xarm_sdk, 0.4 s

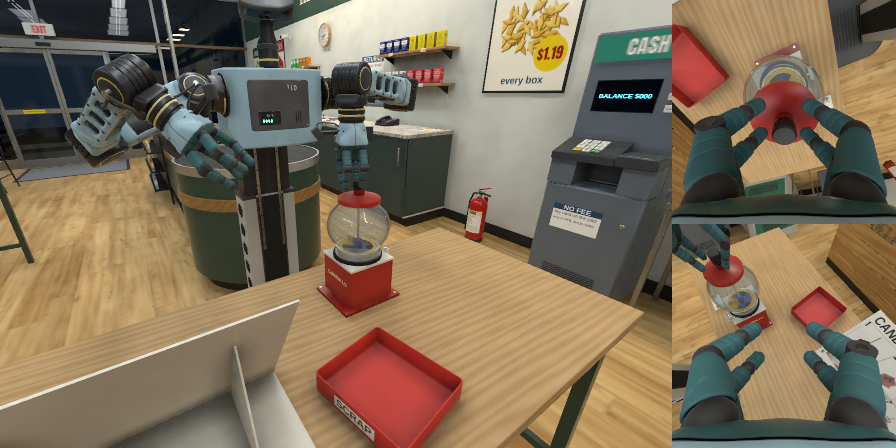R 514 -261 386, 36 64 -68, 87 -49 0, 46, tips 19 -31 131, 19 31 131, -19 31 131, -19 -31 131. L 483 10 321, 0 0 -100, -92 38 0, 37, tips 19 27 131, 19 -27 131, -19 -27 131, -19 27 131. Base. Camera 1100 -418 519, -78 49 -38, 53 85 -1
right.set_servo_cartesian([513.7, -260.8, 385.6, -179.8, -47.0, 60.3])
right.set_gripper_position(347)
right.move_thumb(18.6, -31.0, 131.0)
right.move_index(18.6, 30.7, 131.0)
right.move_middle(-18.6, 31.1, 131.0)
right.move_ring(-18.6, -31.1, 130.7)
left.set_servo_cartesian([483.3, 10.5, 320.5, -180.0, 0.1, -112.4])
left.set_gripper_position(284)
left.move_thumb(18.6, 26.6, 131.1)
left.move_index(18.6, -26.8, 131.2)
left.move_middle(-18.6, -27.0, 131.1)
left.move_ring(-18.6, 27.2, 131.2)
base.move(0.0, 0.0, 0.0)

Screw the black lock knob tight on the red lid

right.set_gripper_position(350)
right.move_thumb(18.6, -31.1, 131.0)
right.move_index(18.6, 31.0, 131.1)
right.move_middle(-18.6, 30.9, 131.0)
right.move_ring(-18.6, -30.8, 130.6)
left.set_servo_cartesian([500.0, 12.0, 320.3, -179.9, 0.0, -57.3])
left.set_gripper_position(282)
left.move_thumb(18.6, 26.4, 130.9)
left.move_index(18.6, -26.7, 131.3)
left.move_middle(-18.6, -26.9, 131.2)
left.move_ring(-18.6, 28.0, 131.5)
base.move(-0.1, 0.1, 0.0)
